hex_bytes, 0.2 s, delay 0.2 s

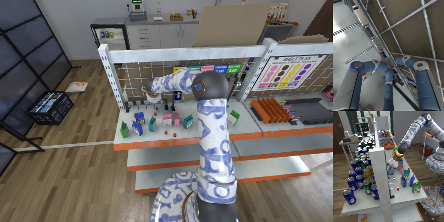R -82 599 654, -7 84 54, 80 -27 53, 16, tips 0 -10 133, 23 13 147, -9 6 132. Base. Camera 682, 0 73 68, 100 0 0

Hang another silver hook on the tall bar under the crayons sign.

7E87F7854800800800E40800800800800800800800800800800800800
